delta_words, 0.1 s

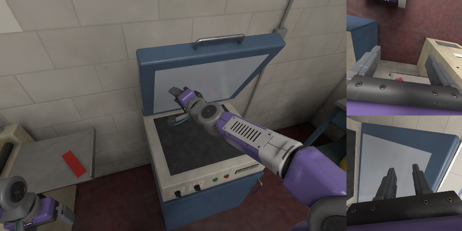R 10 378 505, -45 27 85, -46 -89 4, 35. L -363 585 138, 0 100 0, -96 0 -29, 94. Camera 812, 0 69 72, 100 0 0

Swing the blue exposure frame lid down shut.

R right 16 up 17 away 9 tipnear 1 cw 2 tipleft 2 L right 0
